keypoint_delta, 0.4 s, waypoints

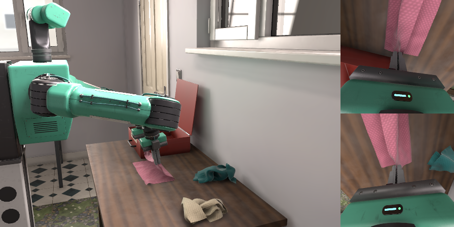R -66 522 1273, 14 99 8, 93 -16 33, 2. L -130 544 1499, 16 99 2, -93 15 -33, 2. Base. Camera 618, 0 23 97, 100 2 0

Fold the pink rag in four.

R475534495497501493488504490 L485526491484501503493502506 B500500500
